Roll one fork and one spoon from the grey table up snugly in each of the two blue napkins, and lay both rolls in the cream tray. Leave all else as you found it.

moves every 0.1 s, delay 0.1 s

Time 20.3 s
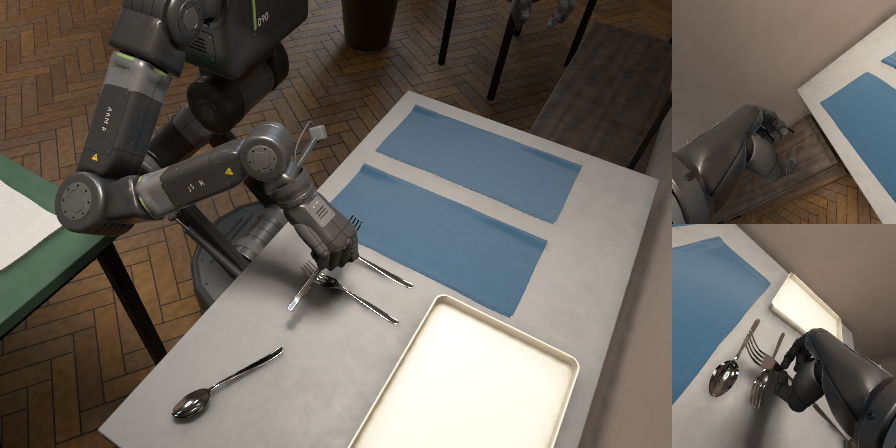C550 R506672382499600500583501445000t517535606i519552609m506544567r490542560l478540554e410653391 L609630504500600500415500553039t515480624i521426625m504425625r488425622l473423609e562628574

R547499537
R547499537
R546499537
R546499536
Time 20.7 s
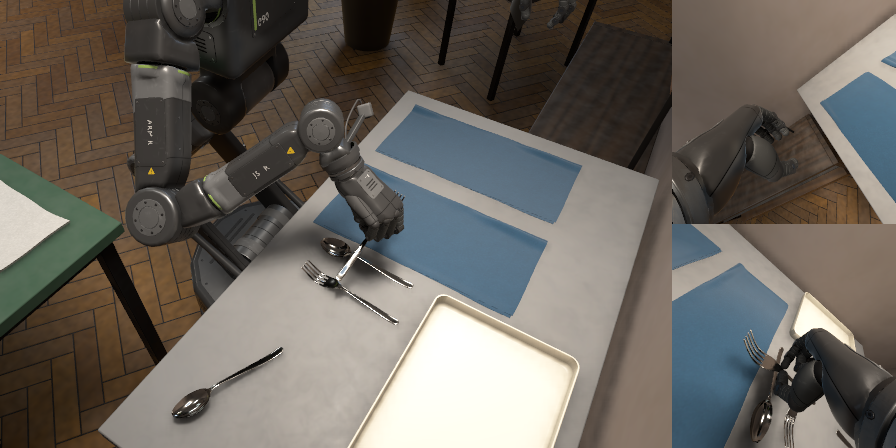C550 R527673398499600500583501445000t517535606i519552609m506544567r490542560l478540554e440662394 L609630504500600500415500553039t515480624i521426625m504425625r488425622l473423609e562628574

R546499536
R546499536
R545499536
R545498536
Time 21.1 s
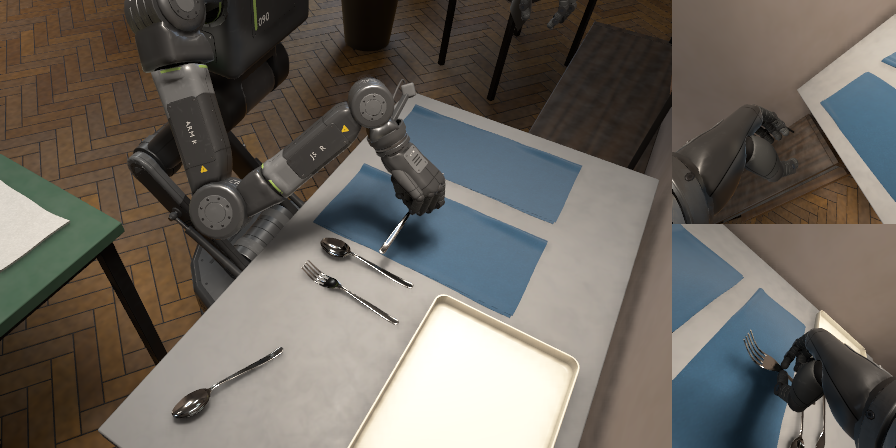C550 R544673411499600500583501445000t517535607i519552609m506544567r490542560l478540554e457664401 L609630504500600500415500553039t515480624i521426625m504425625r488425622l473423609e562628574

R545498536
R545498536500499499500e543488520
R546499537e543478511
R545499535e542474510
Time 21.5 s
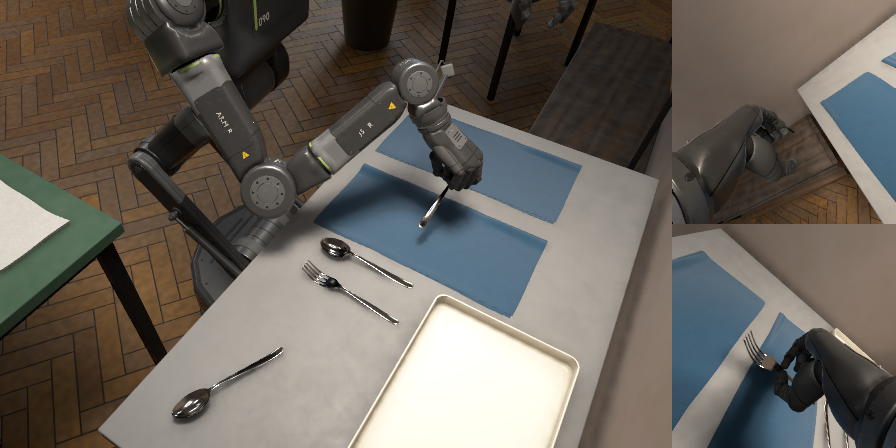C550 R565672428499600500584501446000t517535607i519552609m506544567r490542560l478540554e480659411 L609631504500600500415500553039t515480624i521426625m504425625r488425622l473423609e562628574

R544499534e539478520
R545500535e538481531
R545502536e536477531
R545507536e536469526
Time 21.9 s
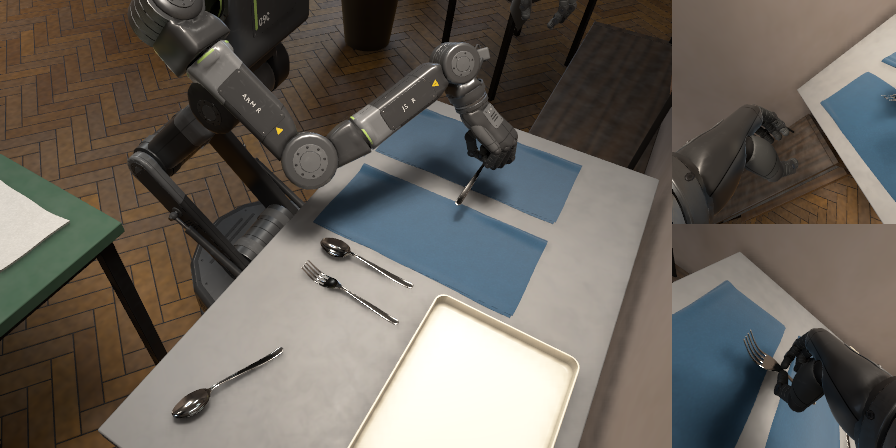C550 R581673440499600500584501446000t517535607i519552609m506544567r490542560l478540554e492652419 L609630504500600500415500553039t515480624i521426625m504425625r488425622l473423609e562628574

R543513533e534464523
R536522528e528467523
R529529522e521474524
R518528514e514483519
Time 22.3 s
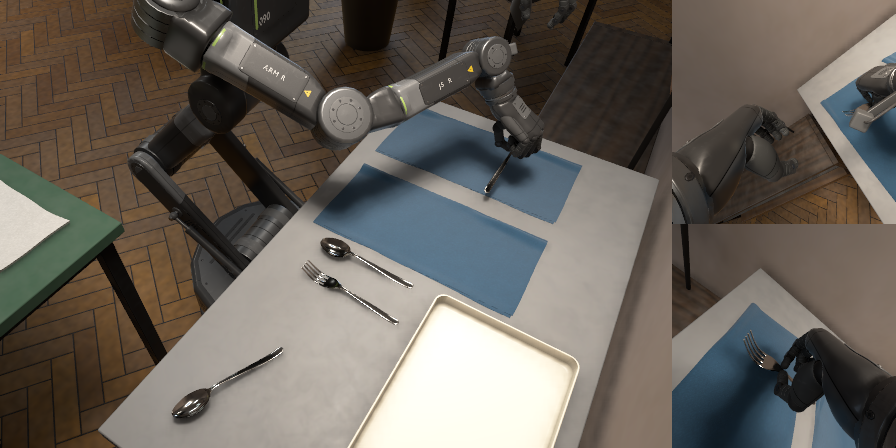C550 R599681455499600499584501446000t517535607i519552609m506544567r490542560l478540554e508637432 L609631504500600500415500553039t515480624i521426625m504426625r488425622l473423609e562628574

R509523507e508490513
R502515502e503495505
R499509499e502498502
R499503499e501499501
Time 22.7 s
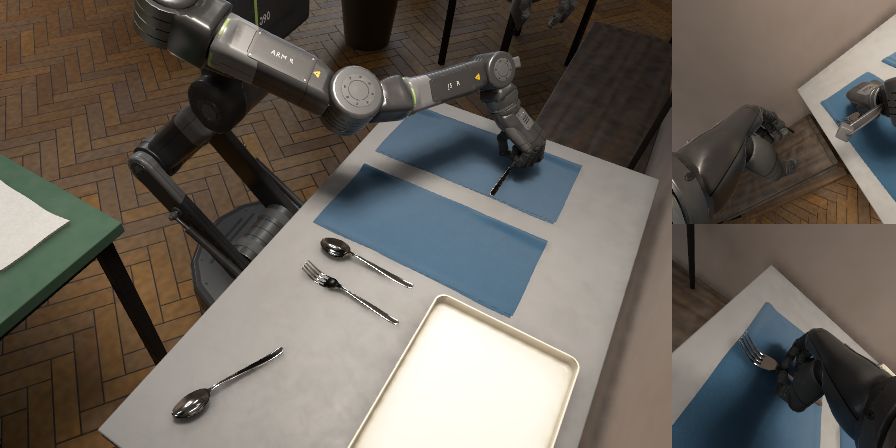C550 R602688457499600500584500446000t517535607i519552609m506544567r490542560l478540554e510634435 L609630504500600500415500553039t515480624i521426625m504426625r488425622l473423609e562628574

R499500499
hold
hold
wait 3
R497498499
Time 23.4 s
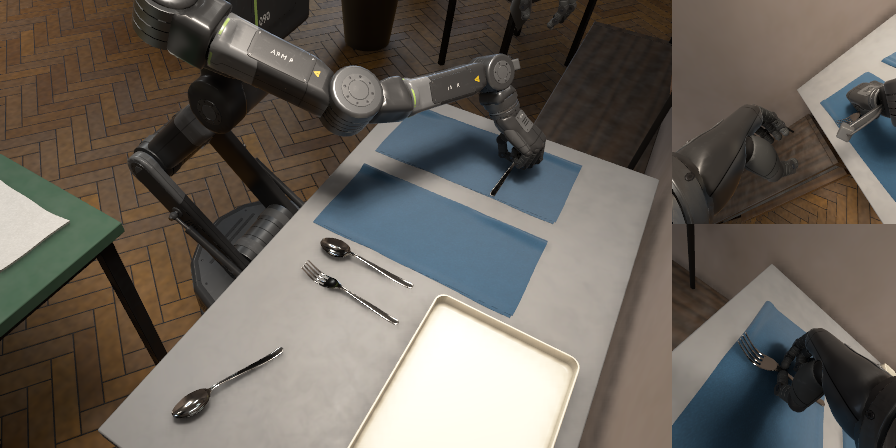C550 R602689456500600500584500446000t517535607i519552609m506544567r490542560l478540554e510634435 L609631504500600500415500553039t515480624i521426625m504425625r488425622l473423609e562628574

hold
hold
hold
Rt501503499i501496497
Rt500501499i500499499
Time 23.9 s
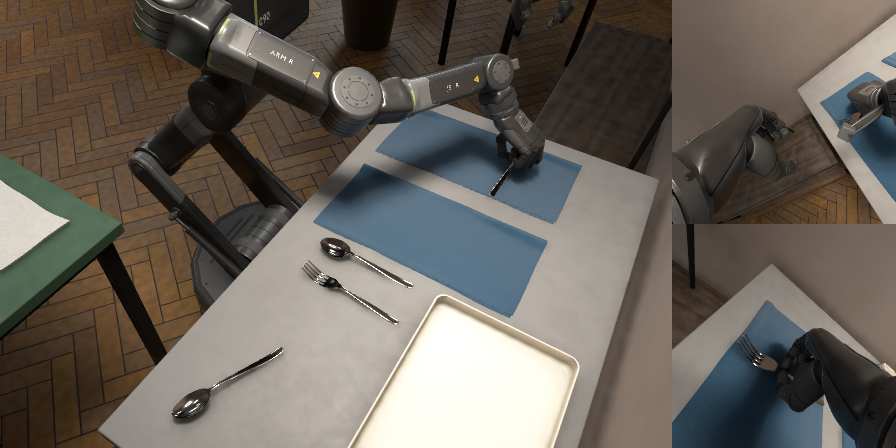C550 R602689456500600500584500446000t517535607i519552609m506544567r490542560l478540554e509634434 L609630504500600500415500553039t515480624i521426625m504426625r488425622l473423609e562628574

Rt500499500i500501500
Rt500498500
Rt500497500i500502500
Rt500497500i499504500m500500501r500500501l500500501
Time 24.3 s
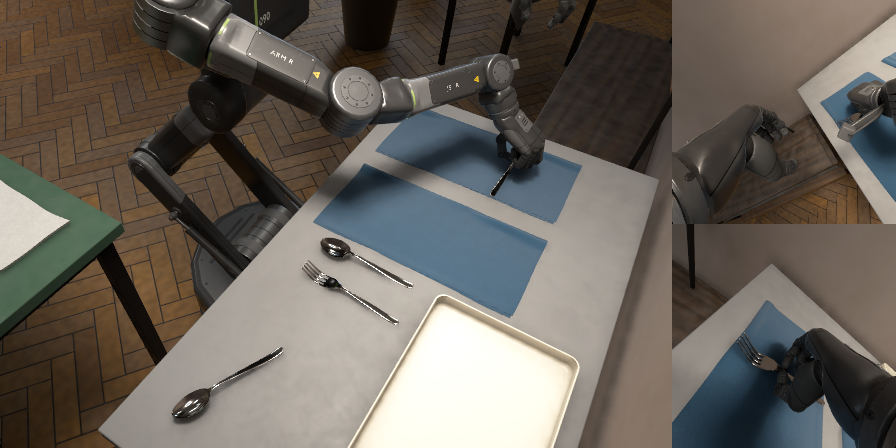C550 R602689456500600500584500446000t517534607i519553609m506544567r490542560l478540554e509634434 L609631504500600500415500553039t515480624i521426625m504426625r488425622l473423609e562628574

Rt500493500i499512499m500500502r500499503l500499502
Rt499489501i498516499m500501503r500499505l500499504
Rt499491499i498514499m500501503l501499503
Rt499495500m500499505l501499502
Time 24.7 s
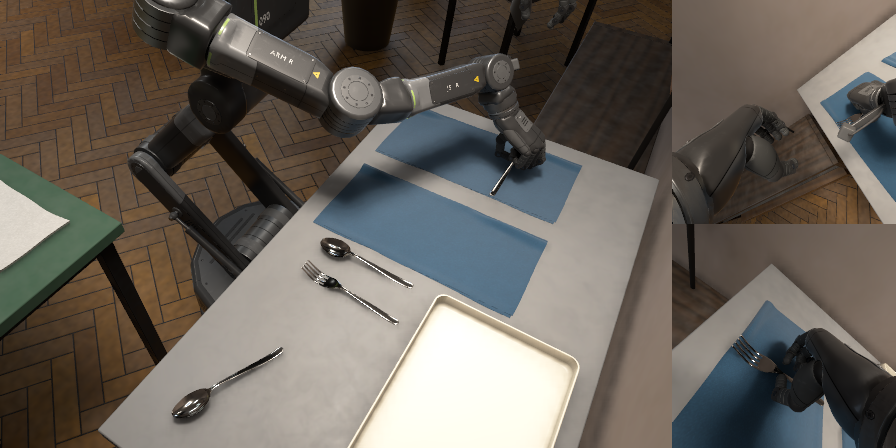C550 R602689456500600500584500446013t517526607i518564608m506544569r490541562l478539556e509634434 L609630504500600500415500553039t515480624i521426625m504425625r488425622l473423609e562628574

Rt500500499r500500502l501500502
Rt500501500m500499503l500500501
hold
R498497499
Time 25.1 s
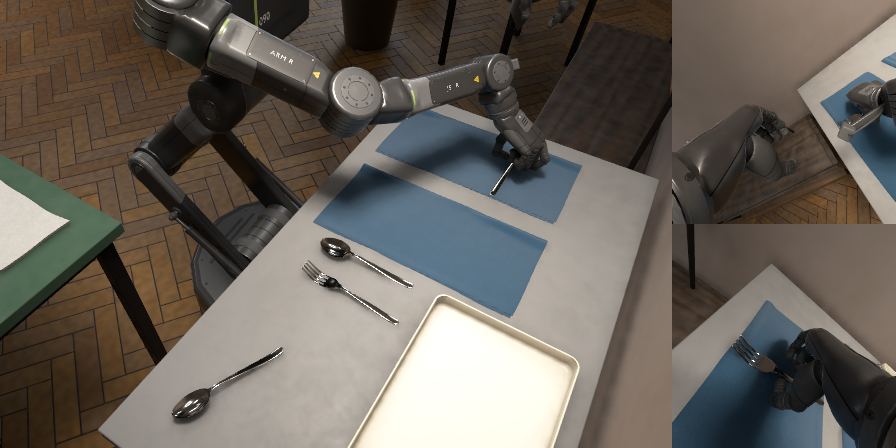C550 R602689456500600500584500446020t517522606i517572608m506544574r490541566l479539559e509634434 L609631504500600500415500553039t515480624i521426625m504425625r488425622l473423609e562628574

R498494499e503494497
R497489499e504489493
R495483497e503486488
R487475492e498489477
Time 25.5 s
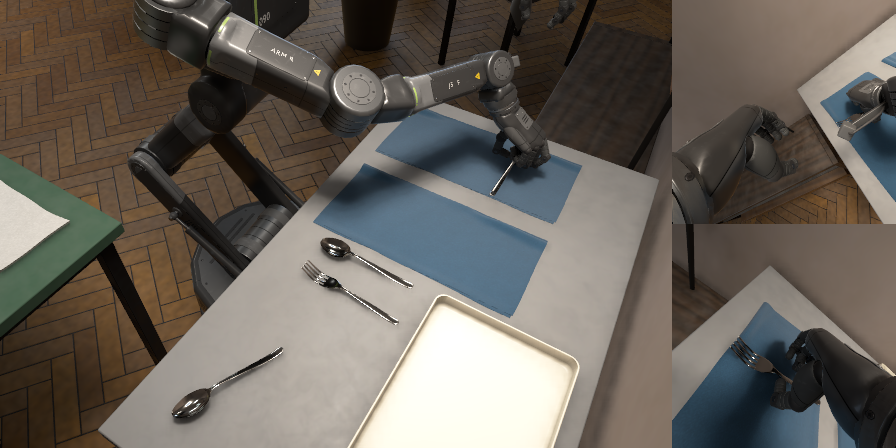C550 R601685456500600500584500446020t517522606i517572608m506544574r490541566l479539559e510631431 L609630504500600500415500553039t515480624i521426625m504425625r488425622l473423609e562628574

R479469485500499500500e492492465
R468471477500493500500e482497450
R459477472500485501500e472499441
R454486468500479501500e462501438
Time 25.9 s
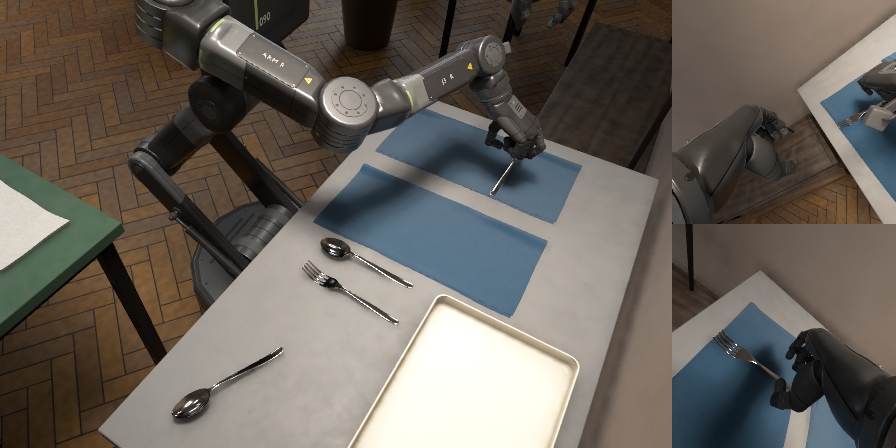C550 R590675448500600499589500454020t517522606i517572608m506544574r490541566l479539559e503629412 L609631504500600500415500553039t515480624i521426625m504425625r488425622l473423609e562628574

R452492467501475501500e455501440
R452496467501472501500e450499444
R452498467501470500500e446496449
R452499467500470500500
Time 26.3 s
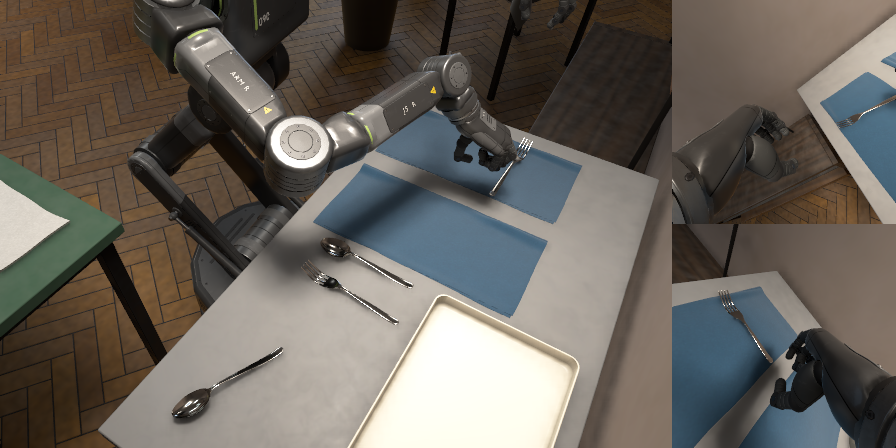C550 R574673436500600500599500483020t517522606i517572608m506544574r490541566l479539559e490629394 L609630504500600500415500553039t515480624i521426625m504425625r488425622l473423609e562628574

R452499466500470500500
R452499467501470500500 L499499500
R453499467501471500500
R453499467501471501500
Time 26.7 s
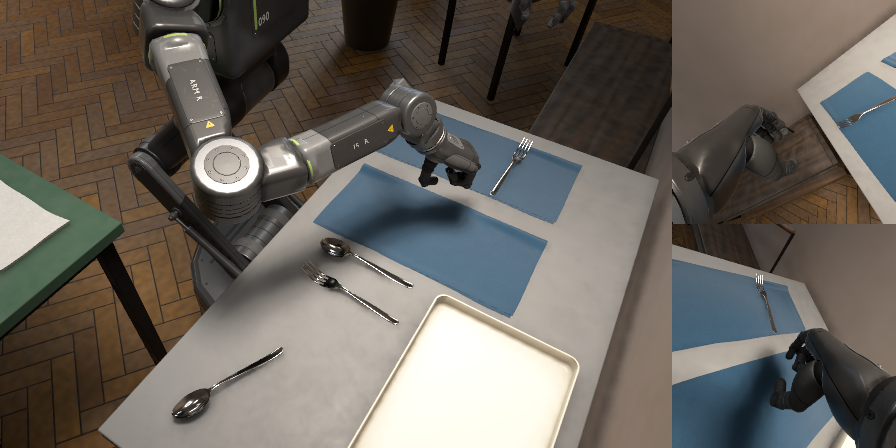C550 R553673422500600499596500529020t517522606i517572608m506544574r490541566l479539559e461624375 L609630504500600500415500553039t515480624i521426625m504425625r488425622l473423609e561628574

R452499467500470501500
R453499467501470500500
R454500467501471500500
R454503467501472500500
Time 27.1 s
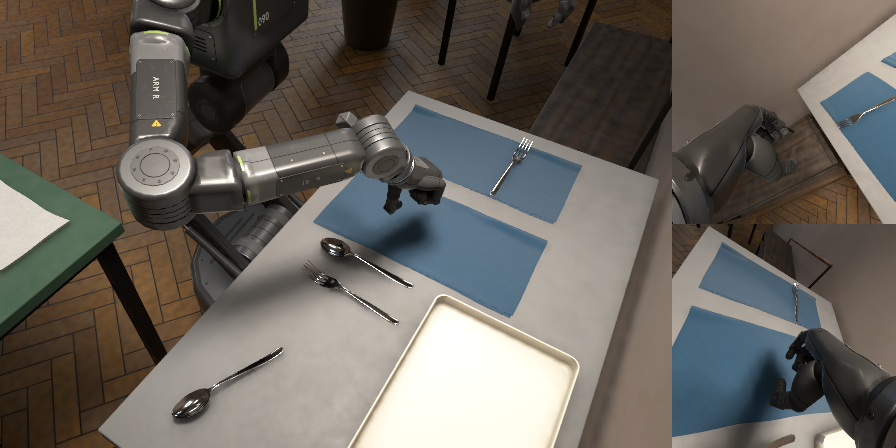C550 R534673408500600500576500564020t517522606i517572608m506544574r490541566l479539559e443620370 L609630504500600500415500553039t515480624i521426625m504426625r488425622l473423609e561628574

R454506468500474500500
R457512470500478500500
R464516474500483500500
R474518482
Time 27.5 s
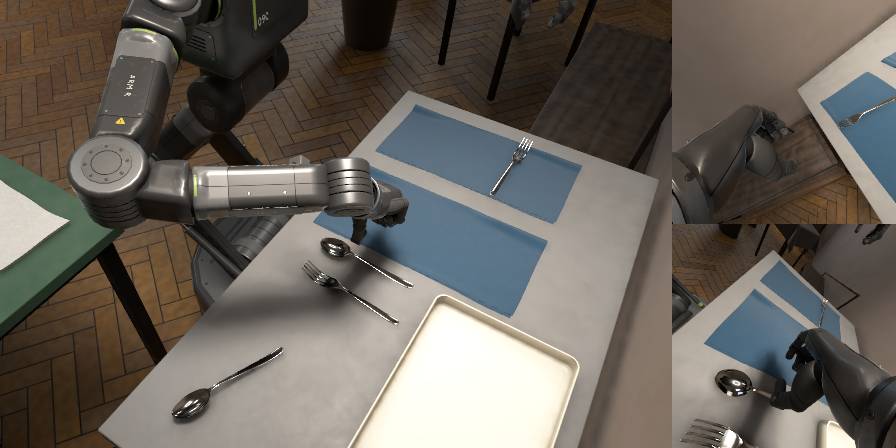C550 R517677397500600500553500585020t517522606i517572608m506544574r490541566l479539559e431619369 L609630504500600500415500553039t515480624i521426625m504426625r488425622l473423609e561628574

R484515489500496501500
R493508496
R498502499
hold
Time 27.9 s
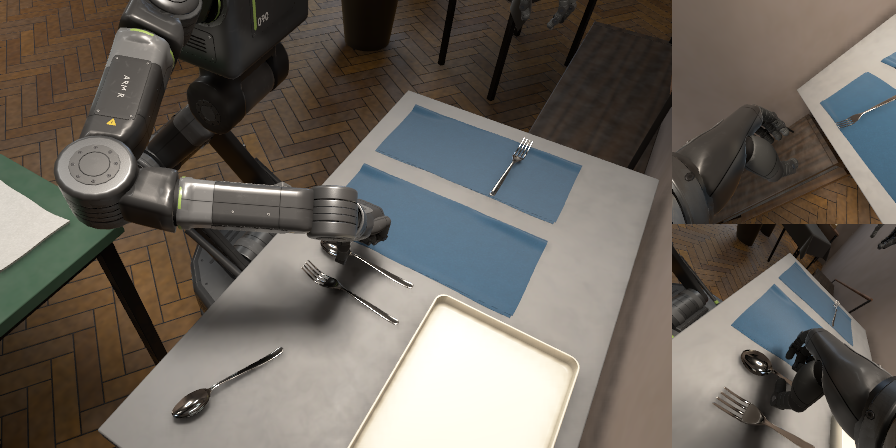C550 R513682393500600500550500586020t517522606i517572608m506544574r490541566l479539559e429619370 L609630504500600500415500553039t515480624i521426625m504425625r488425622l473423609e561628574

hold
hold
hold
R501499502
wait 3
